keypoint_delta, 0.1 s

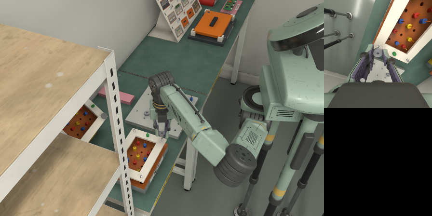R -5 986 864, 0 100 1, -100 0 -4, 22. Base. Camera 1094, 0 71 71, 100 0 0

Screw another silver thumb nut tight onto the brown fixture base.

R500511497478500500522500500 B500500500
